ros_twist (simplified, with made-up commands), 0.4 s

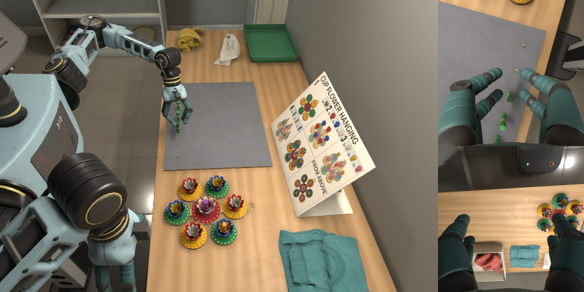R 352 -299 363, 0 0 -100, 0 100 0, 112, tips 19 -66 131, 19 66 131, -19 66 131, -19 -66 131. L 382 290 113, 11 -37 -92, -95 -30 0, 24, tips 19 21 131, 19 -20 131, -19 -20 131, -19 20 131. Base. Camera 491 -485 881, 4 65 -76, 100 -2 3

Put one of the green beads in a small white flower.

right_twist: {linear: {x: 0.000, y: 0.000, z: 0.000}, angular: {x: 0.00, y: 0.00, z: 0.00}}
right_gripper: {position: 0.112}
right_thumb: {thumb_x: 0.000, thumb_y: 0.000, thumb_z: 0.000}
right_index: {index_x: 0.000, index_y: 0.000, index_z: 0.000}
right_middle: {middle_x: 0.000, middle_y: 0.000, middle_z: 0.000}
right_ring: {ring_x: 0.000, ring_y: 0.000, ring_z: 0.000}
left_twist: {linear: {x: -0.006, y: 0.021, z: -0.020}, angular: {x: -0.01, y: 0.00, z: 0.01}}
left_gripper: {position: 0.025}
left_thumb: {thumb_x: 0.000, thumb_y: 0.000, thumb_z: 0.000}
left_index: {index_x: 0.000, index_y: 0.000, index_z: 0.000}
left_middle: {middle_x: 0.000, middle_y: 0.000, middle_z: 0.000}
left_ring: {ring_x: 0.000, ring_y: 0.000, ring_z: 0.000}
cmd_vel: {linear: {x: 0.000, y: 0.000}, angular: {z: 0.000}}
